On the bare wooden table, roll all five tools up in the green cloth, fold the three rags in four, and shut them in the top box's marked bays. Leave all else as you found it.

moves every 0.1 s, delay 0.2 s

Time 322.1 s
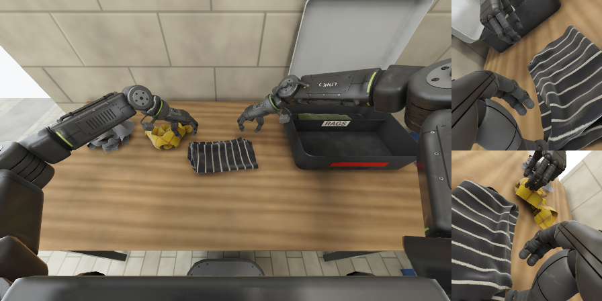C552 R521612361495600501402495521039t512514604i520565605m506565605r492534556l482533550e586538302 L465612354505600502406506468039t512486604i520435605m506435605r492466555l482467550e397569287 E500552

R461514499500490498500 L544513471499506502500
R463516499500490498500 L541516472499506501500
R466518498500491499500 L538519473500506501500
R469521498501491500500 L535522474500507500500
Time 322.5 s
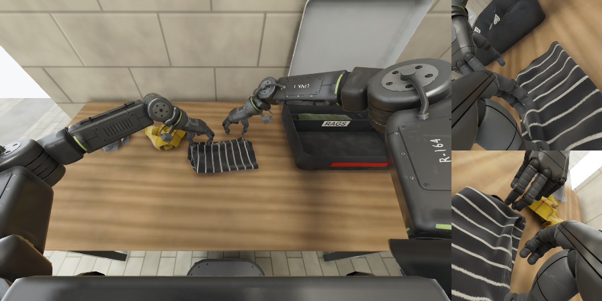C552 R508616361497600500401497510044t512511604i520567605m506567605r492534556l482533550e575541307 L479616345502600501404502474043t513488604i520433605m506433605r492466555l482467550e400570290 E500552

R473528497501491500500e472533506 L532528475500507500500e511511504
R476533496501492500500e474538504 L529534477500507500500e517517505
R482533496500493500500 L523533482500506500500
R487528496500495500500 L517528486
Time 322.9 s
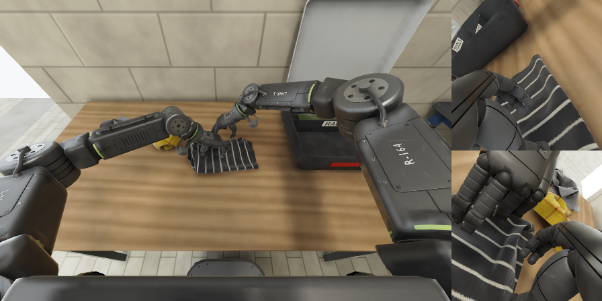C552 R498624360498600499400498500044t512511604i520567605m506568605r492534556l482533550e565548310 L491624337502600501402502481043t513488604i520433605m506432605r492466555l482467550e405574293 E500552

R493518497 L510517491
R497509497 L505508494500501500500
hold
hold
